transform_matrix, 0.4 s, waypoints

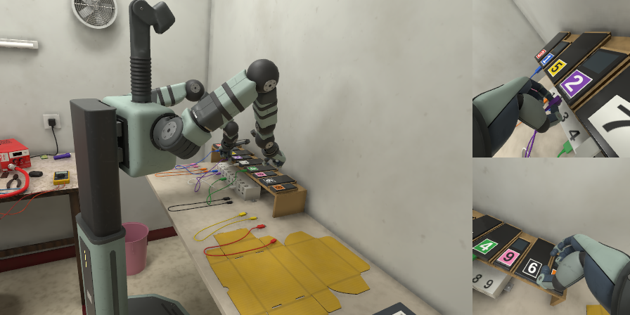R 521 -194 201, 17 47 -87, 94 -34 0, 14, tips 14 21 91, 14 58 92, 5 36 63, -8 34 55. L 572 133 105, 20 0 -98, -28 -96 -5, 1, tips 14 -29 90, 15 -47 92, 6 -38 53, -8 -36 47. Base. Camera -404 -967 647, 64 69 -33, 75 -66 8
right matrix: 0.296 0.940 0.168 0.521 0.813 -0.340 0.472 -0.194 0.501 -0.003 -0.866 0.201; gripper: 0.014; thumb: 0.014 0.021 0.091; index: 0.014 0.058 0.092; middle: 0.005 0.036 0.063; ring: -0.008 0.034 0.055
left matrix: 0.940 -0.280 0.196 0.572 -0.285 -0.958 -0.003 0.133 0.189 -0.054 -0.981 0.105; gripper: 0.001; thumb: 0.014 -0.029 0.090; index: 0.015 -0.047 0.092; middle: 0.006 -0.038 0.053; ring: -0.008 -0.036 0.047
base: 0.000 0.000 0.000

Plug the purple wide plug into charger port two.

right matrix: 0.296 0.940 0.168 0.521 0.813 -0.340 0.472 -0.194 0.501 -0.003 -0.865 0.201; gripper: 0.013
left matrix: 0.940 -0.280 0.197 0.573 -0.285 -0.959 -0.003 0.133 0.190 -0.053 -0.980 0.106; gripper: 0.003; thumb: 0.014 -0.028 0.090; index: 0.016 -0.049 0.092
